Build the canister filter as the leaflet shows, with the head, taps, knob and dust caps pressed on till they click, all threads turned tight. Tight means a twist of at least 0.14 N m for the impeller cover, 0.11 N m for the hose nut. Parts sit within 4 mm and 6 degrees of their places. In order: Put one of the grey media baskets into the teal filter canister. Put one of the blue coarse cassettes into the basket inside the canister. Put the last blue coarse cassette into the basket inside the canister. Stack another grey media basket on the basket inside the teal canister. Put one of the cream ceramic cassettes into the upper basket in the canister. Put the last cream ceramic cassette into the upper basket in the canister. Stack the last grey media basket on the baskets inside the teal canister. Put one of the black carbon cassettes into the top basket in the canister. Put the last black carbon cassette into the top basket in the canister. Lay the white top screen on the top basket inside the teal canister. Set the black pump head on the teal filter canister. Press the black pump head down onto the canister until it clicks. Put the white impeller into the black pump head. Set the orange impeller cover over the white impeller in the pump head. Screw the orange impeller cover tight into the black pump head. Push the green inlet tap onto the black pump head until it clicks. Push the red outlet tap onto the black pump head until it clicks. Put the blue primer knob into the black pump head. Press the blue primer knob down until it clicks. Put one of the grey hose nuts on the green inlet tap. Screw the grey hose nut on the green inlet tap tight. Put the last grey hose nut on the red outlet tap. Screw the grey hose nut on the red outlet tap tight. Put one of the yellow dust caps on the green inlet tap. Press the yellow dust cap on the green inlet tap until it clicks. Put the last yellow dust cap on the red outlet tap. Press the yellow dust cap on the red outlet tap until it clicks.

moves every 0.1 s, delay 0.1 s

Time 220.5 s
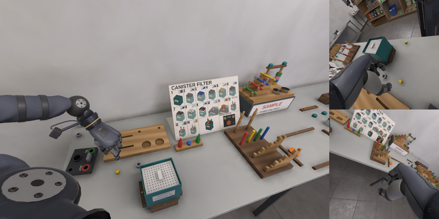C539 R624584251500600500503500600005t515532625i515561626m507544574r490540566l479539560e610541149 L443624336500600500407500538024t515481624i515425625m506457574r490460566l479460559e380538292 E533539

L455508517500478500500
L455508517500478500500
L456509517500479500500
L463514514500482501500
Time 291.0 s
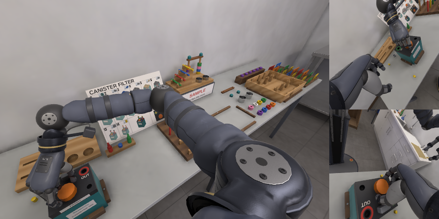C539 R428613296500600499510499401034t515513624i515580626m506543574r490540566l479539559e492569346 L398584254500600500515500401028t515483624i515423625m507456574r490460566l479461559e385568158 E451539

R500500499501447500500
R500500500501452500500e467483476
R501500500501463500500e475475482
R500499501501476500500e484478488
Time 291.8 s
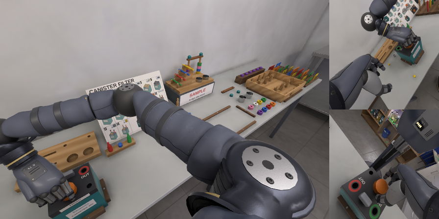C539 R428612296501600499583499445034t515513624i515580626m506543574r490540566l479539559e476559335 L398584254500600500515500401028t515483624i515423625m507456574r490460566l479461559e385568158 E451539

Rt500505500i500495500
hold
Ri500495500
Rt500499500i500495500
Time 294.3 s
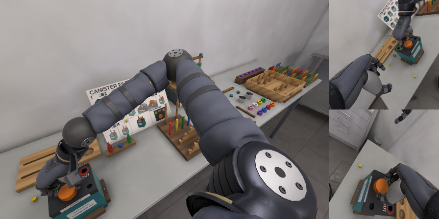C539 R428614297500600500404500473026t516519624i515574625m506545563r490542556l478541551e509542354 L398584254500600500515500401028t515483624i515423625m507456574r490460566l479461559e385568159 E451539

R500500501500537500500
R500500501500544500500i502485497r500501500e474506491
R500501500500549500500i502486497
R500500500500551500500e457503479
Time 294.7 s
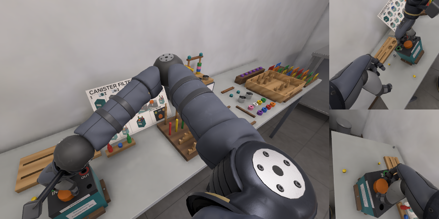C539 R427614297500600500407500536026t516518624i515573625m506545563r490543556l478541551e499545351 L398584254500600500515500401028t515483624i515423625m507456574r490460566l479461559e385568158 E451539

R500500501500547500500
R500500501501536500500
R500500500501524499500
R500500500500511499500
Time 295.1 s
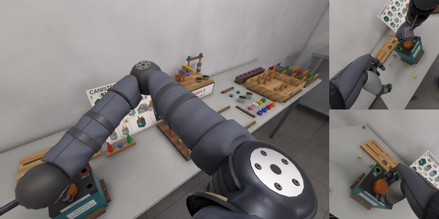C539 R428614297500600500439499579026t515517624i515573625m506545563r490543556l478541551e486547343 L398584254500600500515500401028t515483624i515423625m507456574r490460566l479461559e385568158 E451539

hold
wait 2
Rt501507499i500493499
R501500499500499500500t500501500i500499500
R501500499500494500500t500499500i500501500
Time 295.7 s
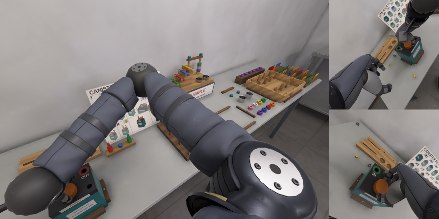C539 R427614297500600500441500580027t515517624i515573625m506545563r490543556l478541551e485547343 L398584254500600500515500401028t515483624i515423625m507456574r490460566l479461559e385568158 E451539

R501500499500486500500t500497500i500502500e510494506
R500500499500469500500t500496500i501503500
R500500500500455500500
R501500501499449500500i500503500m500500501r500499501l500500501e545495523
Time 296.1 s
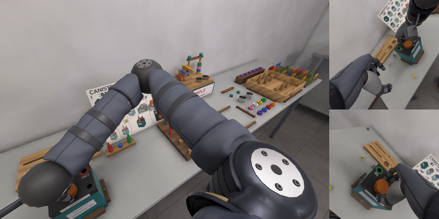C539 R427614297500600500417500556032t515514624i515576625m506545563r490543556l478541551e495545349 L398584254500600500515500401028t515483624i515423625m507456574r490460566l479461559e385568158 E451539

R502499501499448500500m500499505r500498503l500499503
R501499500500454500500t500501500i499502500m500500506r500499503e530487510
R500500499500460500500m500500506r500499506l501498506
R499499499499464500500i500501500m500500506r500499505l501499504e511485501
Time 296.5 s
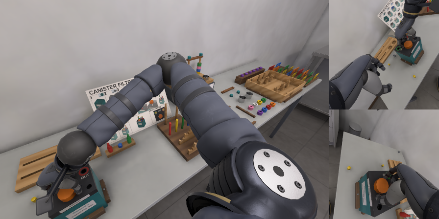C539 R428614296501600501401501488034t515513624i515579625m506544568r490542559l478540553e507541353 L398584254500600500515500401028t515483624i515423625m507456574r490460566l479461559e385568158 E451539

R499499500499468501500m500499505r500500504
R499499501499470501500r500500502l500500502
R500500502500470500500r500500502e499509502
R500500501500469500500m500500501l500500502
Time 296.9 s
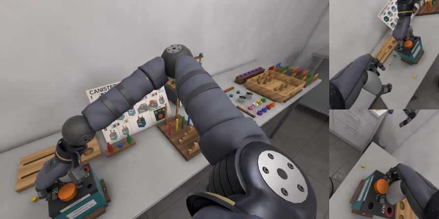C539 R427614297500600500418500443033t515514624i515580625m506544573r490541564l478539558e509540354 L398584254500600500515500401028t515483624i515423625m507456574r490460566l479461559e385568158 E451539

R500500499500466500500
R501500499500463500500r500499501l501500501
R501500499500458500500e479524494
R500501499500451500500
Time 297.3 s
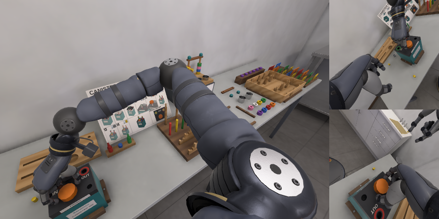C539 R428614297500600501458501409033t515514624i515580625m506544574r490540566l479539559e503552353 L398585254500600500515500401028t515483624i515423625m507456574r490460566l479461559e385568158 E451539

R500500499500448500500e461515482
R500500500500447500500e459507478
R500500500500447500500
R500500500500447500500e460500472
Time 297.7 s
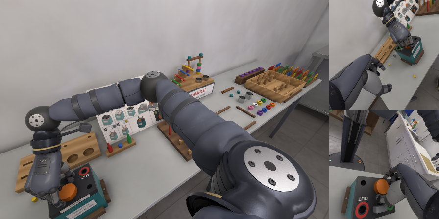C539 R428614296500600500533500406033t515514624i515580625m506544574r490540566l479539560e487557344 L398585254500600500515500401028t515483624i515423625m507456574r490460566l479461559e385568158 E451539

R500500500501447500500
R500500501502447500500e468495471
R500501500501454500500
R500500500501465500500e484485482
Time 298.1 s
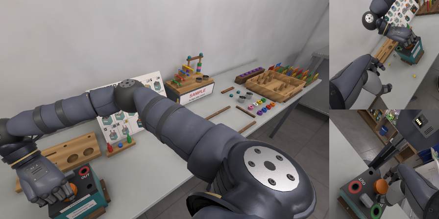C539 R428614296500600499590500457033t515514624i515580625m506544574r490540566l479539560e473556333 L398584254500600500515500401028t515483624i515423625m507456574r490460566l479461559e385568158 E451539

R501500501501479500500
R501499502501492500500
Re498496498
R500500501
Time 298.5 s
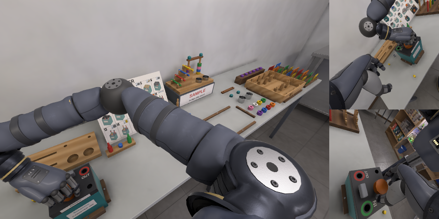C539 R428614297500600499598499482033t515514624i515580625m506544574r490540566l479539560e471552330 L398585254500600500515500401028t515483624i515423625m507456574r490460566l479461559e385568158 E451539

hold
Rt500501500i500499500
Rt500505500i500495500
hold
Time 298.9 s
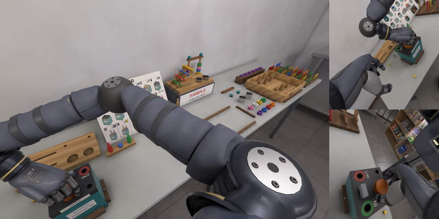C539 R428614297500600500598500482031t515515624i515579625m506544574r490540566l479539560e471551330 L398584254500600500515500401028t515483624i515423625m507456574r490460566l479461559e385568158 E451539

Rt500505500i500495500
Rt500499500i500495500
Ri500499500
Rt501505499i501496499
Rt501510499i501491499m500500497r500500497l500500498
Rt501514498i501488498l501500497
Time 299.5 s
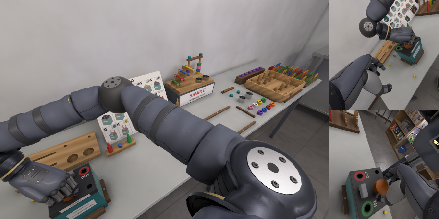C539 R428614297500600500598500482027t515517624i516574625m506544574r490540565l479539559e471551330 L398584254500600500515500401028t515483624i515423625m507456574r490460566l479461559e385568158 E451539

R500500500500506500500i501488498m500500497r500500497
R500500501500517500500t501514498i501487497m500500497r500500497l501501497
R500500501500531501500t501513498m500500497r500500497
R500501501500545501500m500500497l500500498e521501522
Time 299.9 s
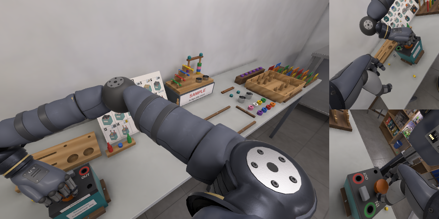C539 R428614297500600500590500457025t514519624i515574625m506544569r490540561l479540555e474553333 L398584254500600500515500401028t515483624i515423625m507456574r490460566l479461559e385568158 E451539

R499500501500552500500m500500497r500501497l500500498
R499500500500554500500
R500500500500555500500t502512498m500500497r500501497l500501498e541497530
R500500501500555501500
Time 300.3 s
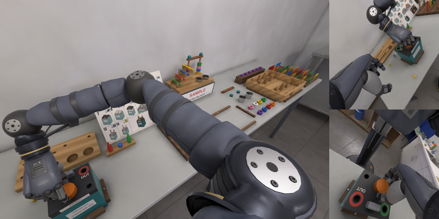C539 R428613296501600501532500405025t514519624i515574625m506544566r490541558l479540553e488552345 L398584254500600500515500401028t515483624i515423625m507456574r490460566l479461559e385568158 E451539

R499500501500554501500m500500497r500501498l500501498e542488523
R500500501500554501500
R500500501500551501500e532474511
R499500501500545501500m500501499r499501499l500501499e520464502
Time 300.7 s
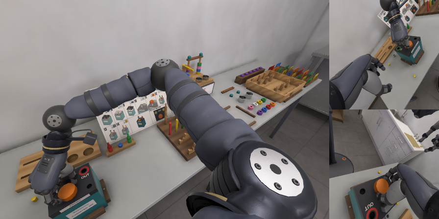C539 R427614297501600501454501411025t515519624i515574625m506544563r490542557l478541551e504545353 L398584254500600500515500401028t515483624i515423625m507456574r490460566l479461559e385568158 E451539

R499501501500539501500e508451492
R500500501500529501500
R500500500500518500500
R500500500500512500500e493471485
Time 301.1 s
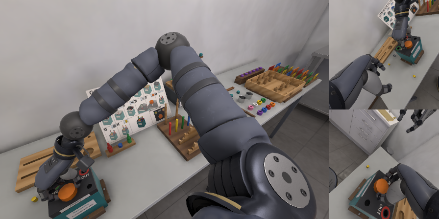C539 R427614297500600500420500440026t515519624i515573625m506545563r490542556l478542551e505527349 L398584254500600500515500401028t515483624i515423625m507456574r490460566l479461559e385568159 E451539

R500500501500511500500
R500500501500511500500
R499500501501511500500e485466472
R500500500501511499500
